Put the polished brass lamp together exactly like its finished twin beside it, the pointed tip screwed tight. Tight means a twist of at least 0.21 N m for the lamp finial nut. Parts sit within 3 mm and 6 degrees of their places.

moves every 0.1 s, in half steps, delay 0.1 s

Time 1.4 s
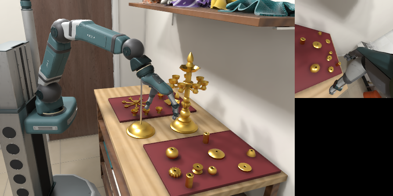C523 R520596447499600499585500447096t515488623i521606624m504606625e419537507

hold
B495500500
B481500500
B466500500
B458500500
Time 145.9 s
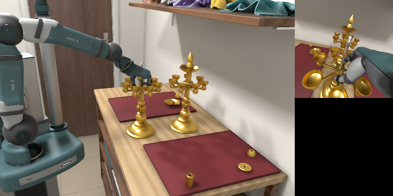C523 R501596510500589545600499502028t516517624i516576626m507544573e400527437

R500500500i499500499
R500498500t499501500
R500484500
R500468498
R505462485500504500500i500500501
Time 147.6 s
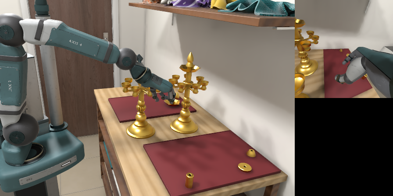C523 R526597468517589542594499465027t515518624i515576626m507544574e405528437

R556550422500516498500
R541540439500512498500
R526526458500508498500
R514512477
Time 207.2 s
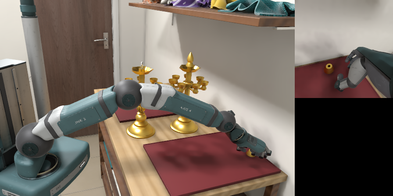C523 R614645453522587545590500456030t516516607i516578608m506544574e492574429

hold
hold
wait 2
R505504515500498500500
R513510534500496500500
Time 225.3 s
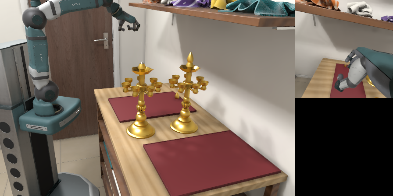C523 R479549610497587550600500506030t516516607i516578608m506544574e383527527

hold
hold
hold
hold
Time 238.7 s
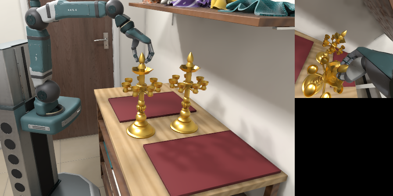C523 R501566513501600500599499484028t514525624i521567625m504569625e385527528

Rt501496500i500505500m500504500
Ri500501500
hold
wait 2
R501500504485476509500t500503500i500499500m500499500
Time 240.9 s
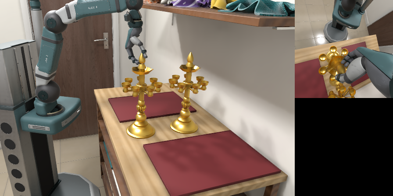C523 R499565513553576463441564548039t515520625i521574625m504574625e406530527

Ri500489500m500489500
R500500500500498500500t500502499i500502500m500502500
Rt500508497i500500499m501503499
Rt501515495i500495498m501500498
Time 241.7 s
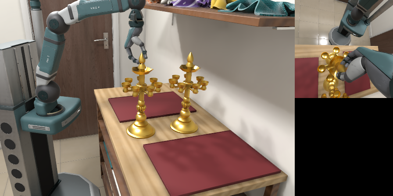C523 R500564512553580472429560537027t515526624i521568625m504567624e409531526

R508500511500608500500
R512500510500614500500
R514500507500616500500
R513500504500618500500
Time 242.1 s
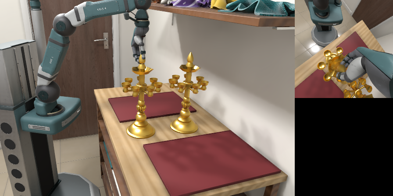C523 R500564513526580446464560571026t515526624i521568625m504567625e416533526

R515500501500618498500
R514500497500616498500
R513500495500616500500
R513500491500616500500
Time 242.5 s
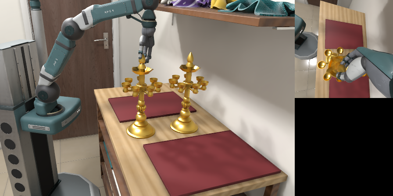C523 R501564513471580447538560570026t515526624i521568625m504567625e425537525

R510500490500618498500
R508500488500618500500
R506500487500616500500
R501500485500616500500
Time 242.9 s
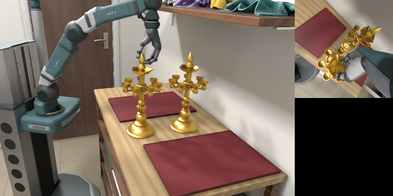C523 R501565513441580488578560517026t515526624i521568625m504567625e429540522

R499500484500616500500
R495500485500616500500
R493498487500618498500
R490500490500618500500
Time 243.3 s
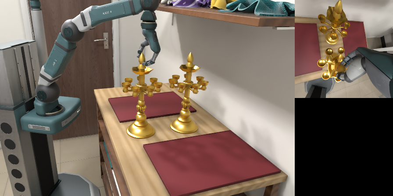C523 R502565512451580536564560452026t515526624i521568625m504567625e424537520

R488500490500616500500
R487500494500616500500
R485500497500616500500
R485500499500616500500
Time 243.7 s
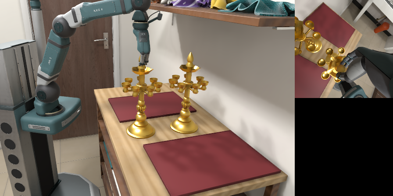C523 R501565511496580560506560420026t515526624i521568625m504567625e415533521

R486500503500616500500
R487500505500616502500
R487500509500614502500
R492498510500600500500
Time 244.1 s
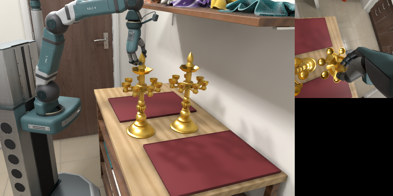C523 R500565511543580543444560443026t515526624i521567625m504567625e407530524

R493500507500580500500
R495500505500546500500
R496498503500518502500t502514497m500497499
R498498500t502516496
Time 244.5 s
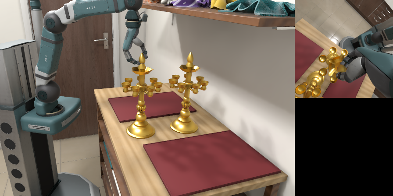C523 R500565512559580512422560483026t515526624i521567625m504567625e405530525

hold
Rt502512497i500494498m500498499
Rt501504499i500498499m500499499
Rt500499500i500501500m500501500
Rt500497500i500503500m500503500
Rt500495500i500505500m500505500
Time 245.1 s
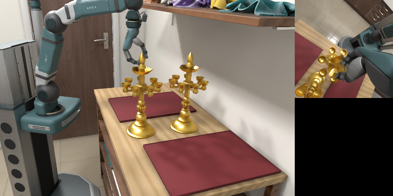C523 R500565512559580511421560485028t515525624i521568625m504567625e406530525

Rt500495500i500505500m500506500
hold
Rt500499500
R500500500500494498500
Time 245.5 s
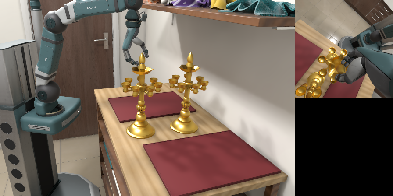C523 R500565512559580512421560485039t515519624i521574625m504573625e406530525

R501500496500468500500
R502500491500438500500
R506500491500410500500
R508500490500394500500
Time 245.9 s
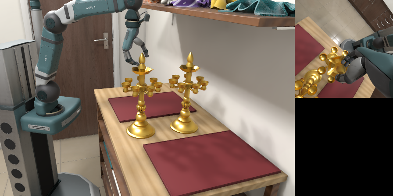C523 R500565511555580525427560467040t515519624i521574625m504574625e406530525

R511500492500386500500
R513500493500382500500
R514500497500382500500
R515500501500384498500
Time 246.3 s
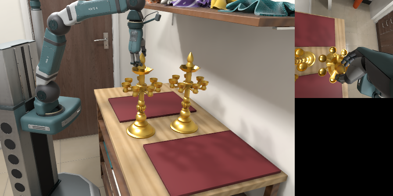C523 R501565511519580557474560425040t515519624i521574625m504574625e411532522

R513500504500384498500
R511500506500384500500
R510500508500384500500
R508500511500384500500
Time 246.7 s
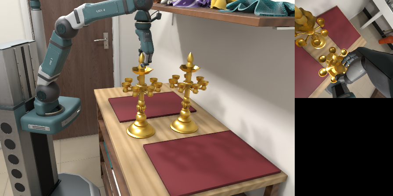C523 R501565511470580552540560431040t515519624i521574625m504574625e420535520

R505500513500382500500
R503502514500382500500
R501502514500384500500
R496498513500384500500
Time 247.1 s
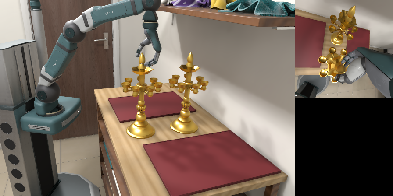C523 R502565512442580517576560477040t515519624i521574625m504574625e427539521

R494500511500384500500
R492500510500384500500
R490500510500384500500
R489498506500384500500
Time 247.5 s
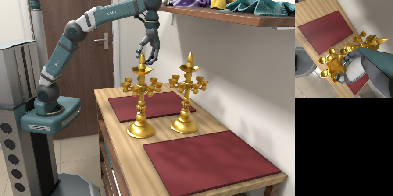C523 R501565513453580463563560549040t515519624i521574625m504574625e427539524

R487500505500384500500
R486500501500384500500
R485500499500384500500
R487498496500382502500
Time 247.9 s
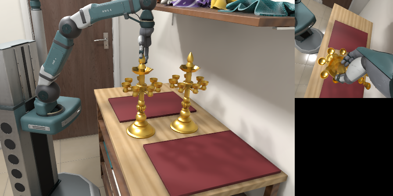C523 R500565513491580441513560579040t515519624i521574625m504574625e420535526

R488498492500382502500
R490500490500386500500
R492500491500402500500
R496500493500420500500t500507500i500495500m500495500
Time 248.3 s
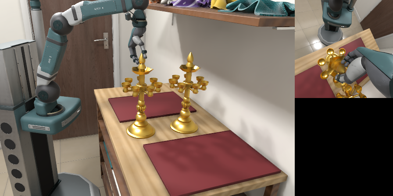C523 R500565513539580454448560561040t515519624i521574625m504574625e411531526

R499500496500454500500t500513500i500489500m500489500
R500500498500484500500i500489500m500489500
Rt500502499i500502500m500502500
Rt501507497i500500499m500503499
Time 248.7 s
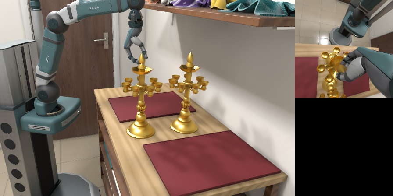C523 R499565512556580477426560530028t515524625i521567626m504566626e407530526

Rt501514496i499496498m500501499
R500500502500506500500t501515496i499493498m500498499
R499500504500530500500t501516496i499492498m500496499
R502500508500562500500
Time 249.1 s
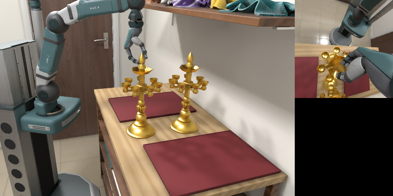C523 R500565512556580477426560531028t515526624i521568625m504569625e408530526

R504500511500590500500
R508500511500608500500i500492498
R510500510500616500500
R512500508500618500500t502515496
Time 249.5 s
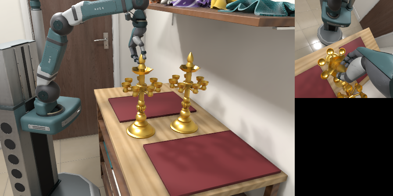C523 R500565512533580450457560567027t514526624i521568625m504568624e413532526

R513500504500618500500
R515500501500618500500
R514500499500616500500
R513500495500616498500
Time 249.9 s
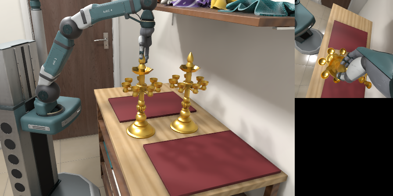C523 R501565513482580442522560577026t514526624i522567625m504568624e423536525

R513500491500616498500
R510500490500616500500
R508500488500616500500
R506500487500616500500
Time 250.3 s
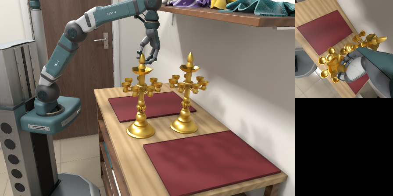C523 R501565513445580475572560533026t514526624i522567625m504568624e428539523

R501500485500618500500
R499500486500618500500
R495500487500618500500
R493500487500616498500
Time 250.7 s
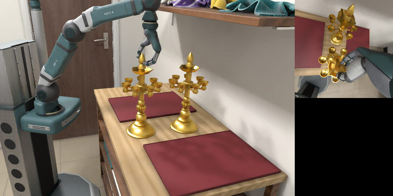C523 R502565512445580525572561467026t514526624i522567625m504567624e426538520

R489500488500616500500
R488500490500616500500
R486500493500616500500
R485500497500616500500
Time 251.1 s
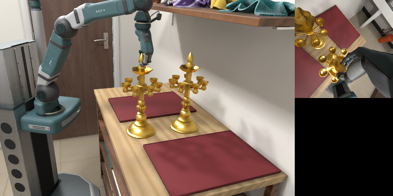C523 R501565511483580558522560423026t515526624i522567625m504567624e417534521

R485500499500618500500
R486500503500618500500
R487500505500616502500t503515496
R487500507500612502500
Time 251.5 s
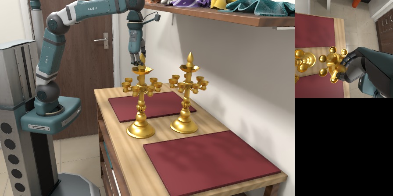C523 R501565511533580550457560433026t515526624i522567625m504567624e408531523

R489498508500600502500
R491498508500580500500
R495500505500546500500
R496498501500518500500
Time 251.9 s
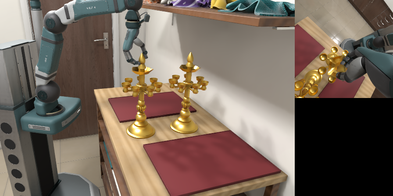C523 R500565512558580516423560478026t515526624i522567625m504567624e405530525

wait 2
Rt502512498i499494499
Rt501504500i500498500m500499500
Rt500499500i500501500m500501500
R498500500t500497500i500503500m500503500
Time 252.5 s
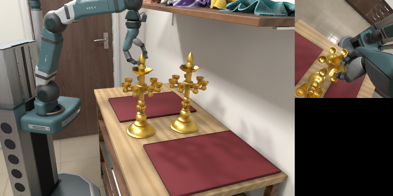C523 R500565512559580511422560485027t515526624i521568625m504567624e405530525

Rt500497500i500504500m500505500
hold
Ri500501500m500502500
Rt500498500i500501500m500501500
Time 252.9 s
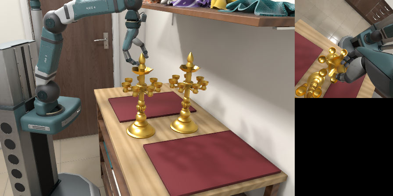C523 R500565512559580511422560485034t515522625i522571625m504571625e405530525

hold
Ri500502500m500501500
R500500500500494500500
R501500496500468500500m501501501
R503500493500438500500
R506500491500412500500
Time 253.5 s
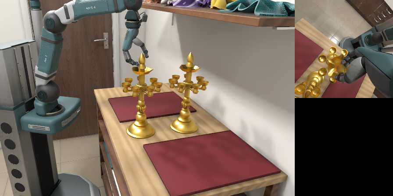C523 R500565512558580517424560477038t515520625i522574625m504573625e405530525

R508500490500394500500
R511500492500384500500
R513500493500382500500
R514500497500384500500
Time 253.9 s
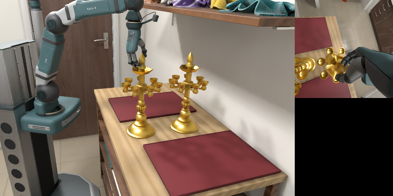C523 R500565511531580551458560432039t515520625i522574625m504574626e409531523

R514500499500384500500
R513500504500382500500
R511500506500382498500
R510500510500384500500
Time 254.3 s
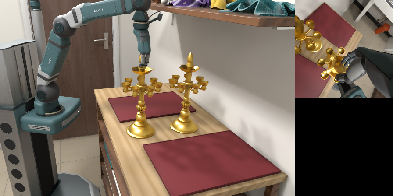C523 R501565511488580559516560422039t515520625i522574625m504574626e418534521

R508500511500384500500
R506500511500384500500
R502500512500384500500
R499500515500384500500
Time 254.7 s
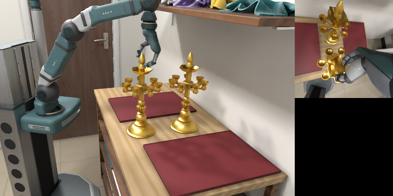C523 R502565512445580524573560468039t515520625i522574625m504574626e426538520

R499500515500384500500
R494500513500384500500
R492500510500384500500
R489500508500382500500
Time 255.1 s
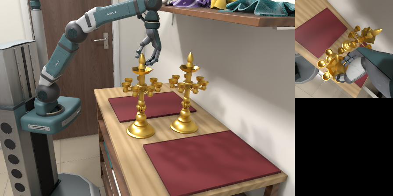C523 R502565513443580480575560527039t515520625i522574625m504574626e428539523

R489498506500384500500
R487500505500384500500
R486500501500384500500
R485498499500382500500
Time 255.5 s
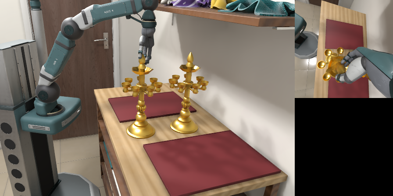C523 R501565513484580442521560577039t515520625i522574625m504574626e422536526

R487498496500384502500
R488500492500384502500
R490500490500386500500
R492500491500400500500
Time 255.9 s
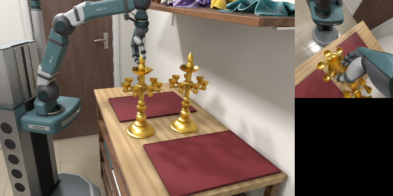C523 R500565513533580450455560566039t515520625i522574625m504574626e413532526

R495500493500420500500t501507500i499495501m500493500
R499500496500454500500t501512500i499489501m500488500
R500500498500484500500t500508500i500491500m500492500
R500500500t500504499i500501499m500502499
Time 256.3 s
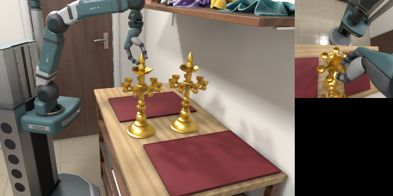C523 R499565512556580477427560531030t515524625i521569626m504568626e407530526

Rt501510497i500500498m500502498
Rt501516495i499496498m500499498
R498500502500506500500i500494498
R499500504500530500500t501516496i500491498m500495499
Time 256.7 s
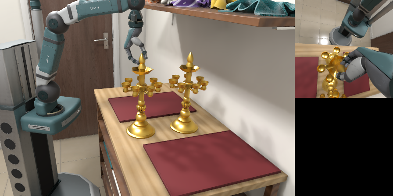C523 R500565512556580477426560530028t516525625i521568625m504568625e408530526

R502500508500562500500i500492498m500495499
R504500511500590500500
R508500511500608500500
R510500510500616500500
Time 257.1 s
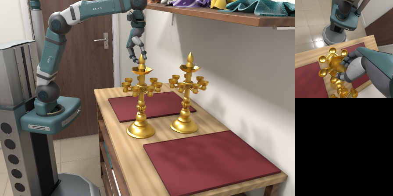C523 R500565512542580457444560557027t515526624i521567625m504567625e411531526

R512500508500616500500
R513500504500616500500
R515500501500618500500
R514500497500618500500
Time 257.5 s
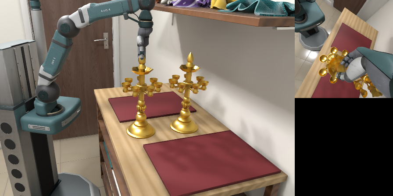C523 R500565513495580440505560580026t515526624i521567625m504567625e421535526

R513500493500616498500t501514497i499495499
R511500492500616498500t501512497i499496499m500496499
R508500490500616500500t501511497
R507500486500616500500
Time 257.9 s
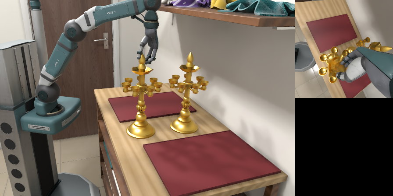C523 R501565513452580464564560548027t515526624i521567625m504568625e427539524

R503500485500618500500
R499500486500618500500
R497500486500616500500t501513497i500494499
R495500487500616500500t501514497i500493499
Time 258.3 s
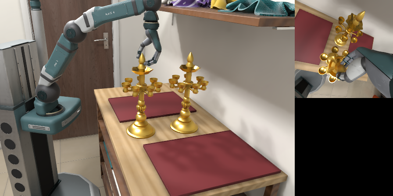C523 R502565512441580513578560483027t516526624i521567625m504568625e427539521

R491500487500616500500t500513497i500494499
R489500488500616500500t500511498i499495499
R486500491500618500500
R485500495500618500500t500513497
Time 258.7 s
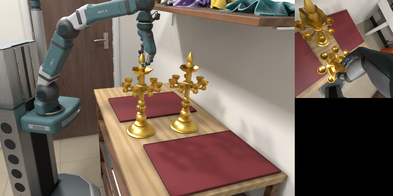C523 R501565511471580553538560430027t516526624i521567625m504568625e419535520

R485500497500616500500t501515496i500494498m500495498
R484500501500616500500t501517495i500493498
R485500505500616502500
R485500507500616502500
